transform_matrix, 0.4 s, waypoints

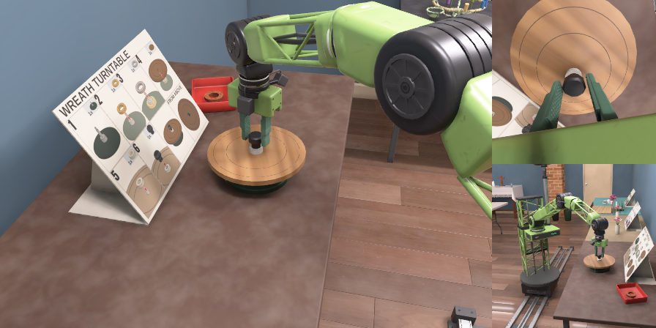R 1132 29 94, -1 0 -100, -89 -46 1, 42. Base. Camera 339 464 702, 71 -37 -60, -48 -88 -3
matrix: 0.460 -0.888 -0.009 1.132 -0.888 -0.460 0.000 0.029 -0.004 0.008 -1.000 0.094; gripper: 0.042
base: 0.000 0.000 0.000

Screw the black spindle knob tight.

matrix: 0.885 -0.465 0.000 1.132 -0.465 -0.885 -0.005 0.029 0.002 0.005 -1.000 0.093
